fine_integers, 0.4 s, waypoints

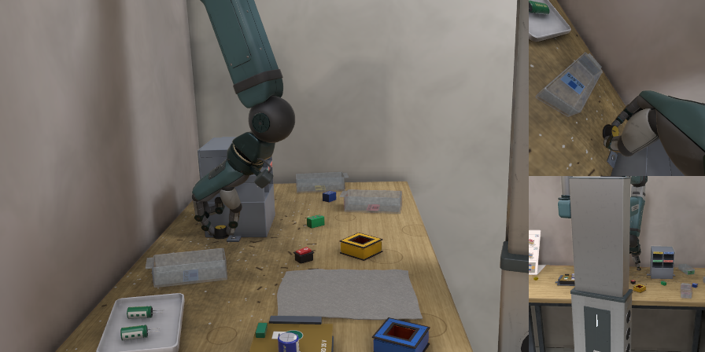R 438 -26 47, 8 -27 -96, 96 29 -1, 9, tips 15 30 124, 15 63 125, 7 44 64. Base. Camera -73 813 386, 43 -87 -24, -90 -43 -6
43807,-2627,4695,17343,23319,-2545,871,1474,2974,12421,1519,6311,12512,668,4379,6375,0,0,0

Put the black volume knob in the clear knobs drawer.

43592,-5617,6143,17729,22938,-3080,0,1534,3960,12103,1644,5346,12232,668,4482,6304,1,0,-4
